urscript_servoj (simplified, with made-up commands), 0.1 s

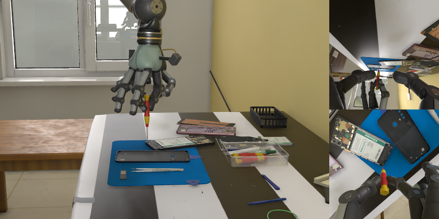R joints 95 -14 -120 101 -61 3 -27, 331 89 800, -4 -7 -100, -65 -76 8, 5, tips 0 -13 144, 23 78 145, 0 10 146, -23 78 145. L joints 76 80 -120 112 -29 24 -63, 347 263 786, 0 -71 -70, 100 0 0, 29, tips 0 25 129, 23 -102 129, 0 -22 131, -23 -103 129. Torso joints 726. Base. Camera 307 -1061 1051, 6 97 -22, 100 -6 0
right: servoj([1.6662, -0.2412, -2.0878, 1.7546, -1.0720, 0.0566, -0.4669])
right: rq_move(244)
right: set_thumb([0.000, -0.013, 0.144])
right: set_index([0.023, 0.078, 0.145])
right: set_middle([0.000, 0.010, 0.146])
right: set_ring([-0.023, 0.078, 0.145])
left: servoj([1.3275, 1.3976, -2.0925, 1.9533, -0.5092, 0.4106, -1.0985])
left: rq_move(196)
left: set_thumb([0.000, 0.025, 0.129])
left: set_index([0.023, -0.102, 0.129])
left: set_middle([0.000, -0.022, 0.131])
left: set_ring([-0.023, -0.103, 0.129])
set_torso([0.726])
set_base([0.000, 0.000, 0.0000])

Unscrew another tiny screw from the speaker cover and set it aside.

right: servoj([1.6588, -0.2589, -2.0861, 1.7640, -1.0978, 0.0162, -0.9498])
right: rq_move(255)
right: set_thumb([0.000, 0.006, 0.135])
right: set_middle([0.000, -0.019, 0.129])
left: servoj([1.3292, 1.3980, -2.0925, 1.9539, -0.5108, 0.4111, -1.0977])
left: set_middle([0.000, -0.022, 0.130])
left: set_ring([-0.023, -0.102, 0.130])
